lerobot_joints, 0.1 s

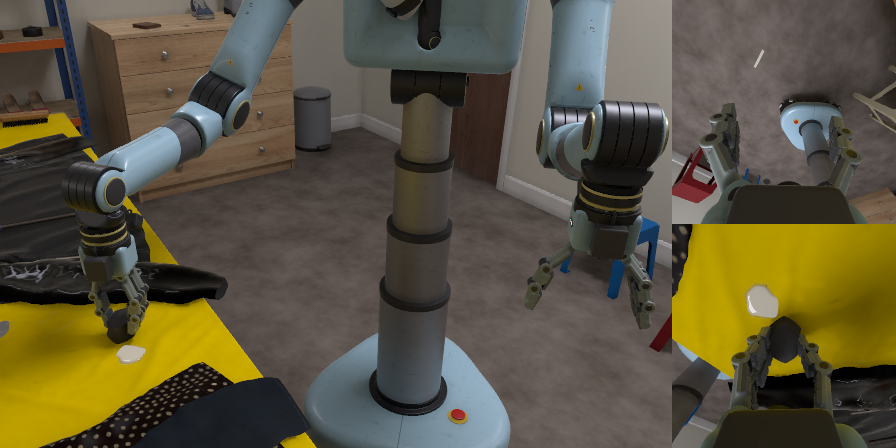R joints 24 21 64 19 -89 -18, 488 -421 747, -1 0 -100, 16 -99 0, 30. L joints 27 0 90 0 -115 0, 501 242 878, 0 0 -100, 0 -100 0, 104. Torso joints 496. Camera 1151 78 1304, -87 -20 -45, -22 97 0
{"right_j1.pos": 24.1, "right_j2.pos": 20.7, "right_j3.pos": 63.9, "right_j4.pos": 19.1, "right_j5.pos": -88.7, "right_j6.pos": -17.9, "right_grip.pos": 29, "left_j1.pos": 26.5, "left_j2.pos": 0.1, "left_j3.pos": 89.7, "left_j4.pos": 0.0, "left_j5.pos": -114.8, "left_j6.pos": 0.1, "left_grip.pos": 100, "t1.pos": 496.2}

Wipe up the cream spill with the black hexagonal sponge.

{"right_j1.pos": 24.2, "right_j2.pos": 20.3, "right_j3.pos": 62.0, "right_j4.pos": 18.7, "right_j5.pos": -86.6, "right_j6.pos": -18.4, "right_grip.pos": 28, "left_j1.pos": 26.5, "left_j2.pos": 0.1, "left_j3.pos": 89.6, "left_j4.pos": 0.1, "left_j5.pos": -114.8, "left_j6.pos": 0.1, "left_grip.pos": 100, "t1.pos": 496.2}
